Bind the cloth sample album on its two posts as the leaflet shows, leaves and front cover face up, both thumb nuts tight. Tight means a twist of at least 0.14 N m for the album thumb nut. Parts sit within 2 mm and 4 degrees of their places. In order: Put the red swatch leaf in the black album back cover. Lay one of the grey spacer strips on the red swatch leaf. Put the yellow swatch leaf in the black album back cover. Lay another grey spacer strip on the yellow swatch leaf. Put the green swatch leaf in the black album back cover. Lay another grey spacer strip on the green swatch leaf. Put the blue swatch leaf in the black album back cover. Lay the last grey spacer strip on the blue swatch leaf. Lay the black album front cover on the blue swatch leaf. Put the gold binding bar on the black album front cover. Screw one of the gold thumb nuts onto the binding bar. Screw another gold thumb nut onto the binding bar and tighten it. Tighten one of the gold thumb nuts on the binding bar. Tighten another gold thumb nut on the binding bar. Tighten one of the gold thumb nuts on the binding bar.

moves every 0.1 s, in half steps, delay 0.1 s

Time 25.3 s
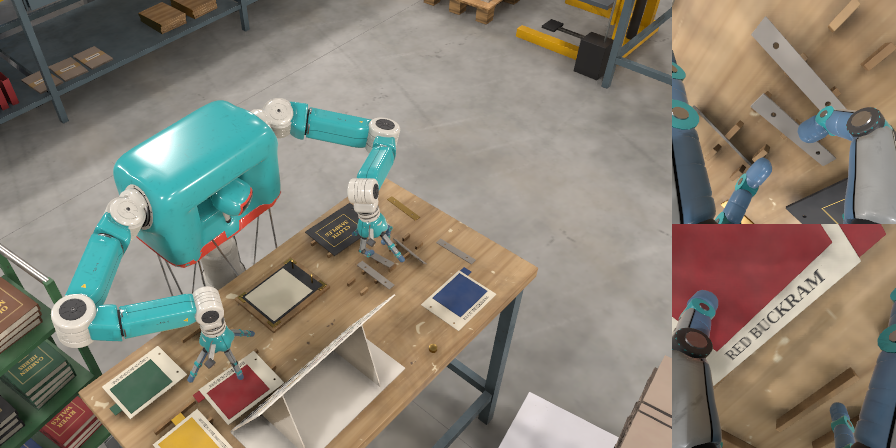C545 R408865493500600500432500573126t500428624i596500609m500573623r404500608e337801480 L511855576518598492427508432033t500523611i595500610m500477611r405500610e518812650

R531488435500508500500
R522490452
R512494473500502500500
R503496490
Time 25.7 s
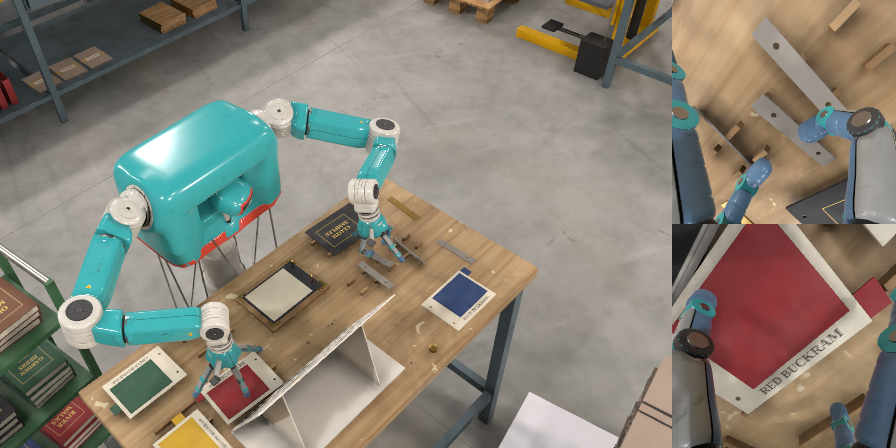C545 R413863482500600500435500576126t500427623i596500609m500573623r404500608e341801479 L511855575518598492427508432033t500523611i595500610m500477611r405500610e518812650

hold
hold
R508498495t500504500m500497501
R517502487t500508502i499500501m500487504r502500501
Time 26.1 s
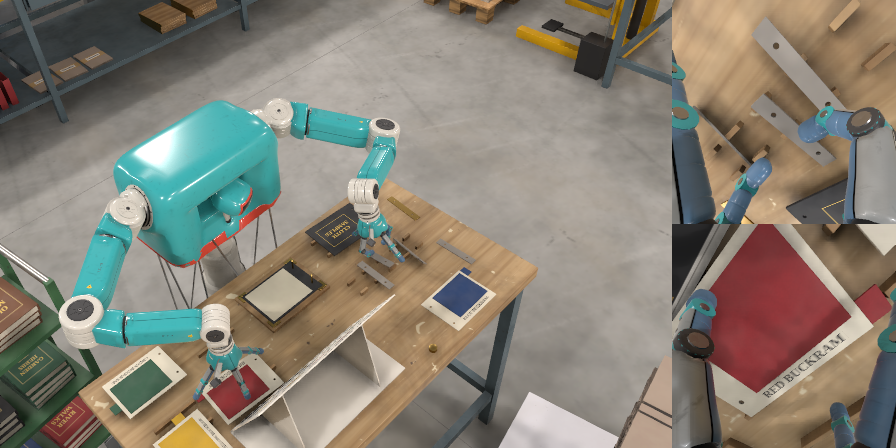C545 R414863481500600500435500576126t500427624i596500609m500573623r404500608e342801479 L511855575518598492427508432033t500523611i595500610m500477611r405500610e518812650

R523510482t500503499i501500500m500496500r501500500
R521514482t500505501i499500501m500491502r501500500
R513516489t500514502i497500503m500479502r502500502
R504514498t500501500i499500500m500499500r498500499
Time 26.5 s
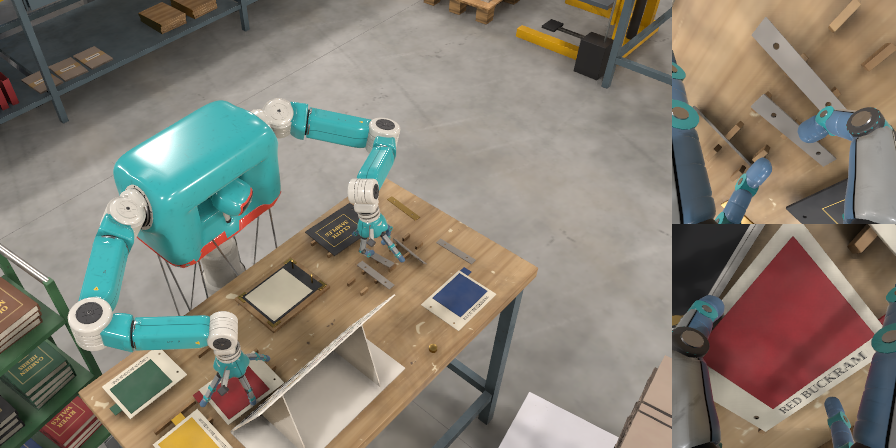C545 R418866477500600500435500576116t500434624i595500609m500563625r405500609e346803479 L511855575518598492427508432033t500523611i595500610m500477611r405500610e518812650

R498508502t500495498i502500498m500508497
R494508504t500491497m500511497
R489508511t500496499m500512497
R481504518m500509498
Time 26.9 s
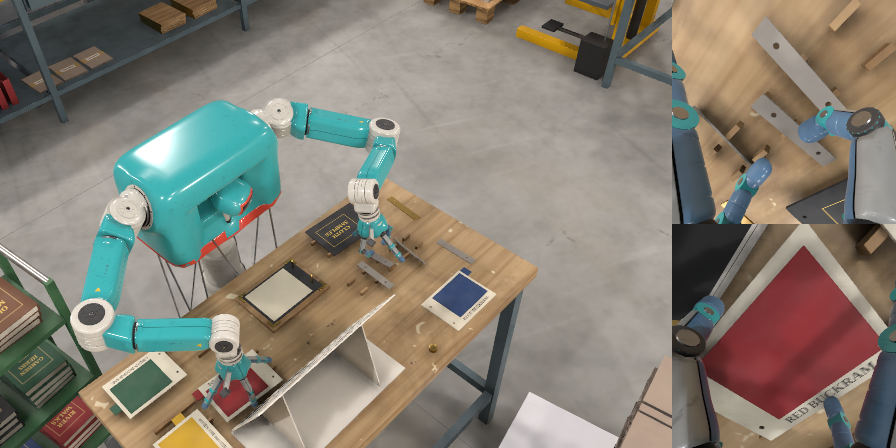C545 R418868477500600501435499576122t500432623i596500608m500567623r403500608e346804479 L511855575518598492427508432033t500523611i595500610m500477611r405500610e518812650

R481498518m500505498
R483496515t500498500m500505499
R487494511t500496500m500507499
R493490509
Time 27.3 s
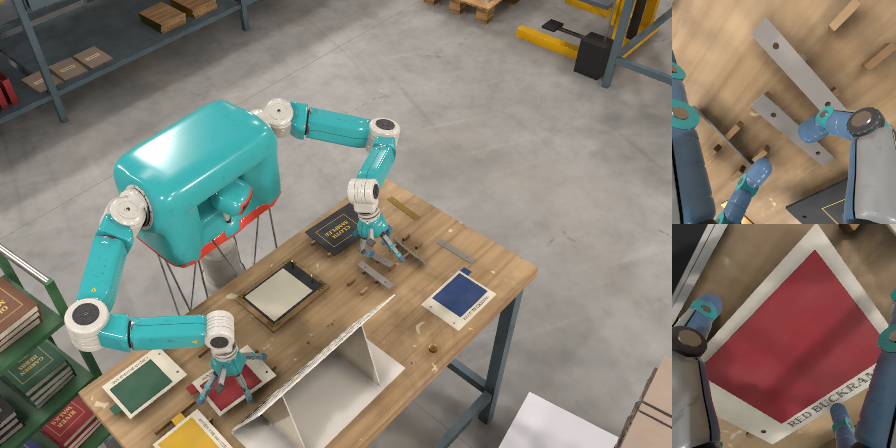C545 R415869480500600500435500576126t500430623i596500608m500574621r403500608e344804479 L511855575518598492427508432033t500523611i595500610m500477611r405500610e518812650

R497486506t500498500
R498484502m500497502
Rm500495502
Rm500495502
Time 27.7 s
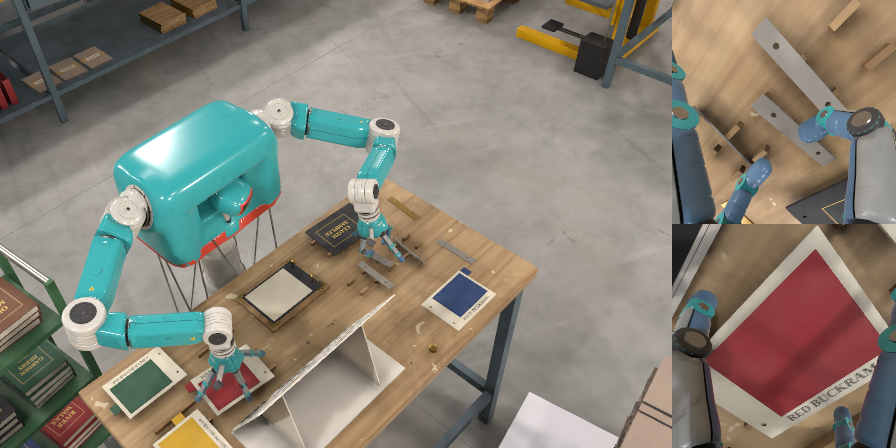C545 R414867481500600500435500576126t500427623i596500608m500577622r403500608e342803479 L511855575518598492427508432033t500523611i595500610m500477611r405500610e518812650

hold
hold
R492496505500502500500
R487496507500504500500
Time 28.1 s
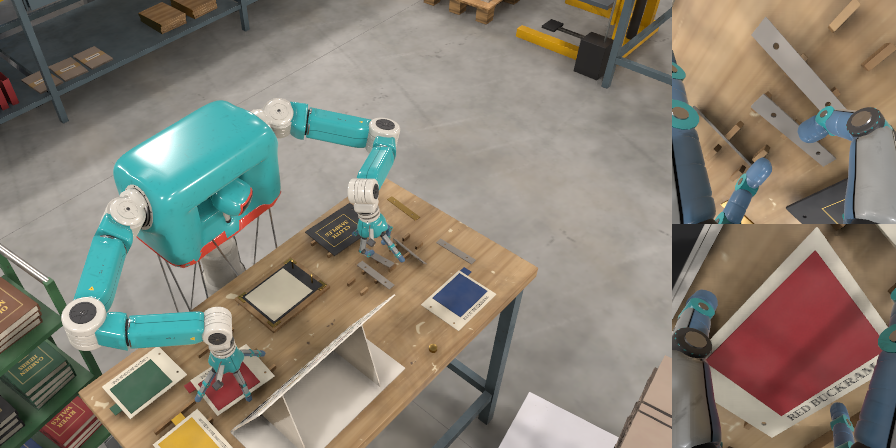C545 R414867481500600500436500576126t500427623i596500608m500573623r403500608e342803479 L511855575518598492427508432033t500523611i595500610m500477611r405500610e518812650

R486502505500504500500
R490510505500504500500e496498500
R494514502
R496512502
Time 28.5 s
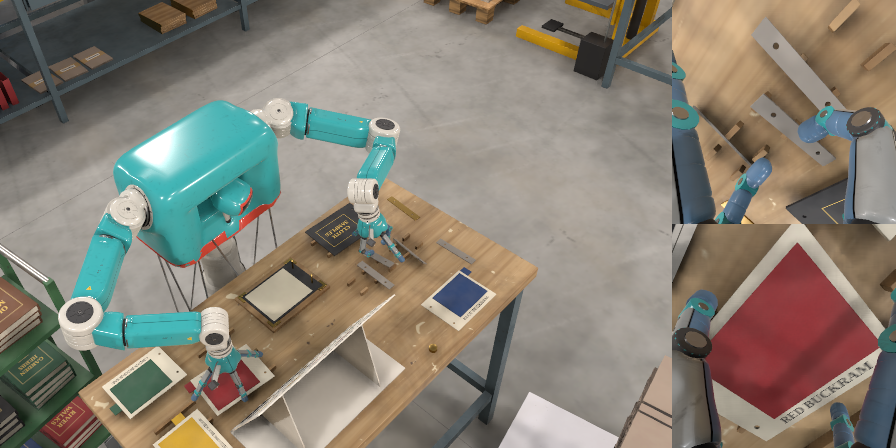C545 R412868482500600500438500578126t500427623i596500608m500573623r403500608e340803479 L511855575518598492427508432033t500523611i595500610m500477611r405500610e518812650

R498508502
hold
hold
hold
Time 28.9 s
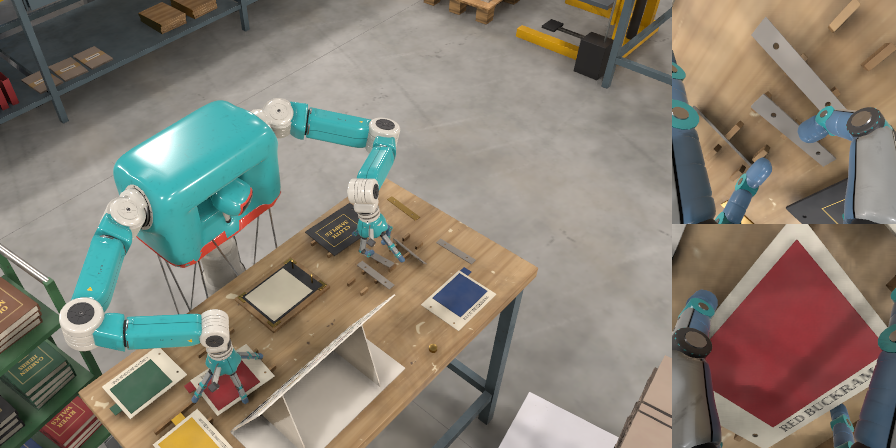C545 R412870482500600500438500578126t500427623i596500608m500573623r403500608e340803479 L511855575518598492427508432033t500523611i595500610m500477611r405500610e518812650

Rt500505500m500494500
hold
Rt500502500m500497500
Rt500509503i498500502m500486504r502500502
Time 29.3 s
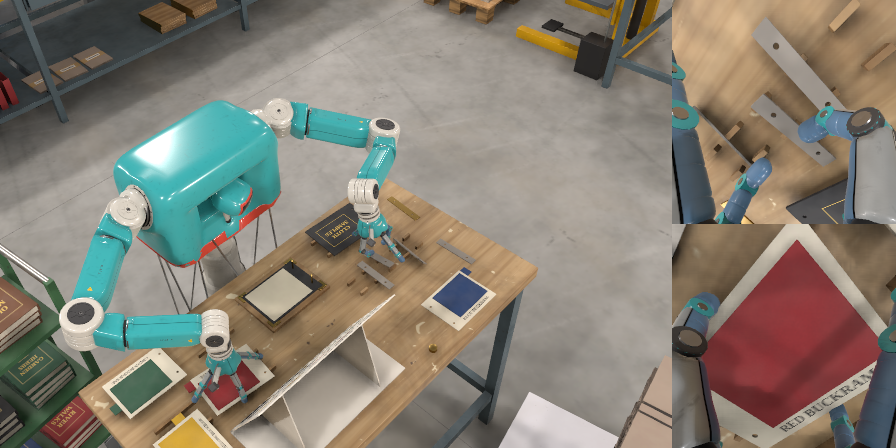C545 R412870482500600500438500578126t500430623i596500608m500571623r403500608e340803479 L511855575518598492427508432033t500523611i595500610m500477611r405500610e518812650

Rt500520505i495500504m500469506r505500504
Rt500529505m500456504r505500504
Rt500529504i495500504r505500504
Rt500530502i495500504m500457501r505500504
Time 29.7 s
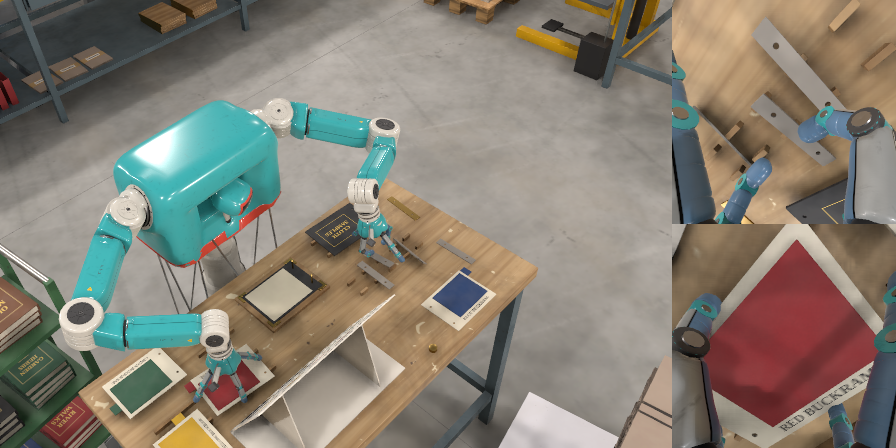C545 R412870482500600500438500578124t500431624i592500612m500568624r408500612e340803479 L511855575518598492427508432033t500523611i595500610m500477611r405500610e518812650

Ri495500504r505500504
R498494500i494500504r506500504
R498482500i494500504r506500504
R498462502i494500504
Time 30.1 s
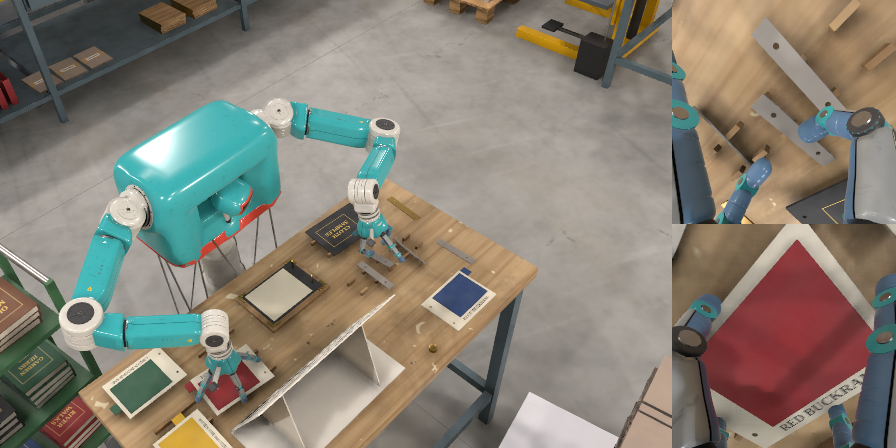C545 R411870482500600500438500578124t500431623i586500616m500568624r413500616e340803479 L511855575518598492427508432033t500523611i595500610m500477611r405500610e518812650

R498450502i494500503r506500503
R498446502498500500500
R498458502r505500502
R500476500i495500503r506500503
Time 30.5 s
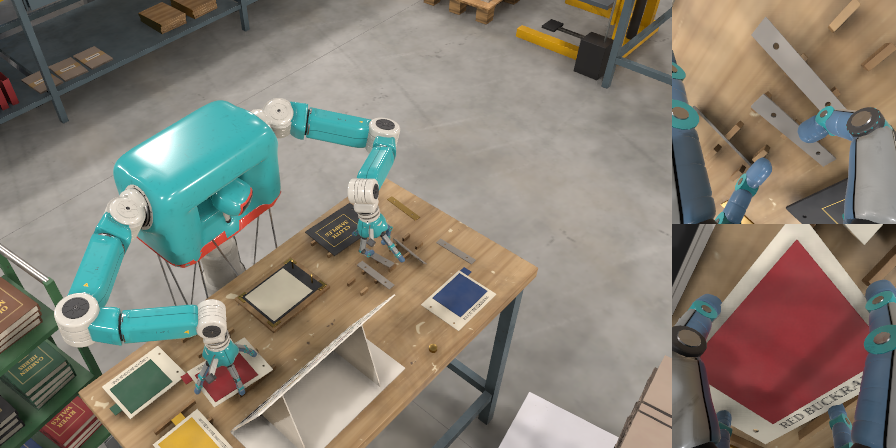C545 R411860482500600500438500578124t500432623i582500619m500569624r419500619e340799479 L511855575518598492427508432033t500523611i595500610m500477611r405500610e518812650

hold
hold
hold
R506494520t500529503i496500502
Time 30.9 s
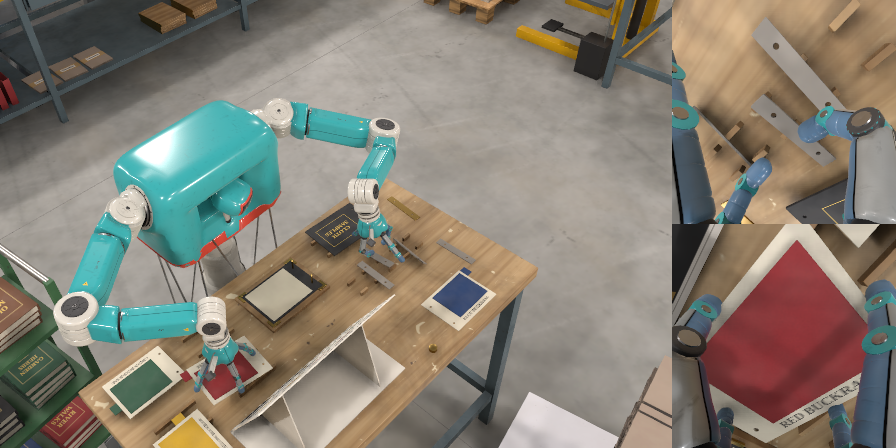C545 R412859482500600500438500578124t500432623i582500619m500569624r422500620e340798479 L511855575518598492427508432033t500523611i595500610m500477611r405500610e518812650

R513492541502498498500
R528490572502496498500
R538486597502496498500
R545484613502494498500
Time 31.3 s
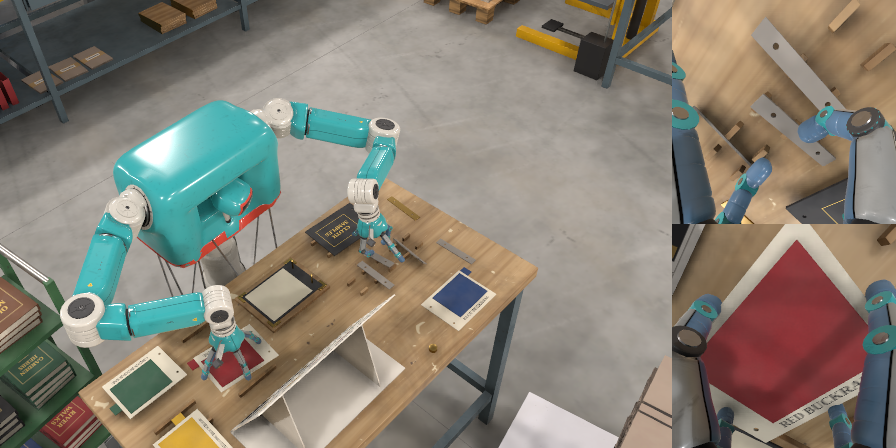C545 R416858493501600501437500577124t500431623i582500619m500569624r422500621e343799479 L511855575518598492427508432033t500523611i595500610m500477611r405500610e518812650

R548482618502494498500e583502505
R548482620502494498500e593506512
R548484620502496498500e600506520
R548484620504496498500
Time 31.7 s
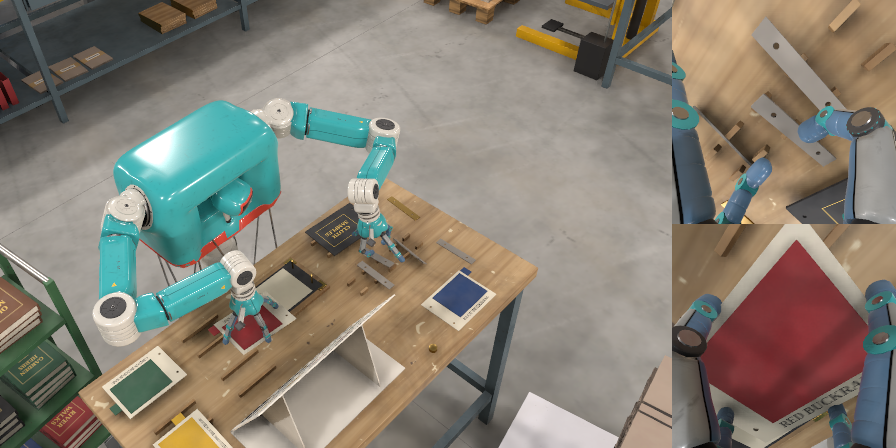C545 R427855518502600502433500575124t500431623i582500619m500569624r422500621e361801480 L511855575518598492428508432033t500523611i595500610m500477611r405500610e518812650

R546484621504494498500
R544486617504494498500
R541492607502496498500
R531502580502496498500
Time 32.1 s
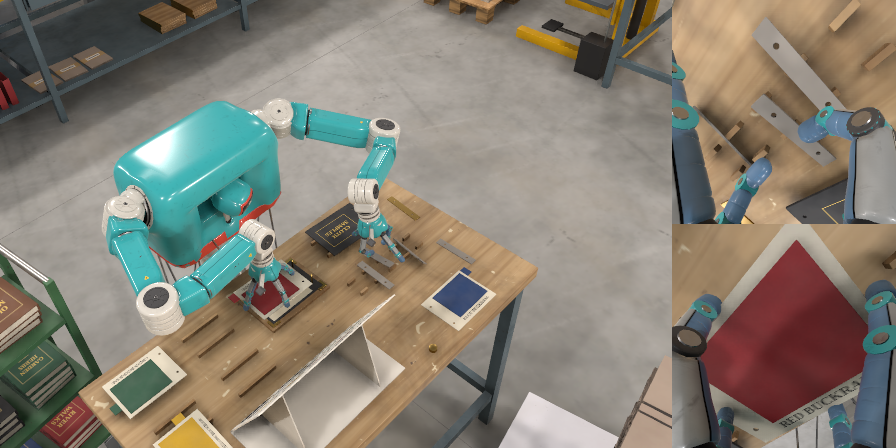C545 R437853543503600504431499572124t500431623i582500619m500569624r422500621e383802488 L511855575518598492427508432033t500523611i595500610m500477611r405500610e518812650

R518512551
R508514523
R503510508
R498504502
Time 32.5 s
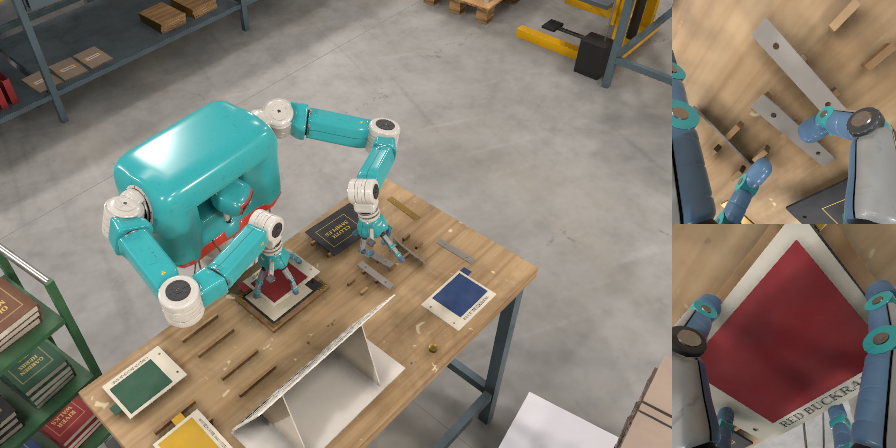C545 R441856552504600504430499571124t500431623i582500619m500568624r422500621e393804494 L511855575518598492427508432033t500523611i595500610m500477611r405500610e518812650

hold
hold
hold
R500504500
R500510500500500498500
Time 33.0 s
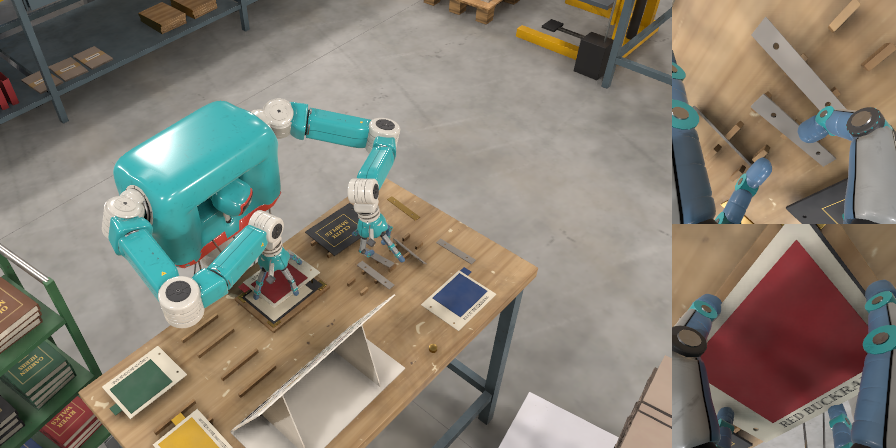C545 R441856553504600505430499571124t500431623i582500619m500568624r422500621e393805494 L511855575518598492427508432033t500523611i595500610m500477611r405500610e518812650

R500512500
R498508500
R498506502
R500506502
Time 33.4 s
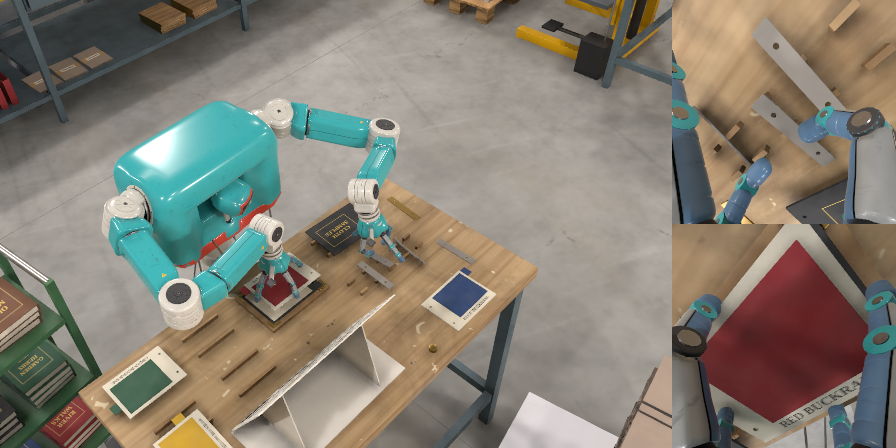C545 R441859552504600505430500571124t500431623i582500619m500568624r422500621e393807494 L511855575518598492427508432033t500523611i595500610m500477611r405500610e518812650

R500508500
R498508500
R498510500
R498508502
